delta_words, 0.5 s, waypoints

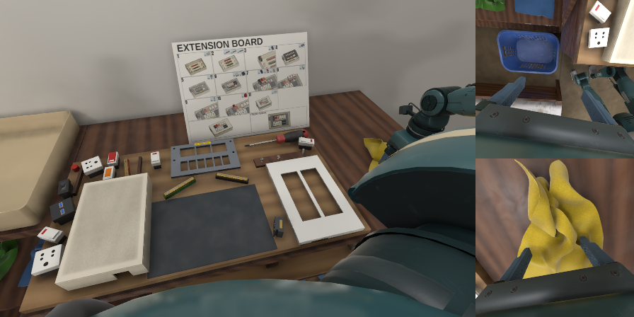R 448 483 440, 1 100 -1, 97 -1 22, 95. L -463 347 54, 1 100 0, 100 -1 6, 110. Base. Head -34 46. Camera 511, 0 72 70, 100 0 0

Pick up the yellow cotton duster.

R left 1 down 19 tipaway 0 L right 0 B500500500
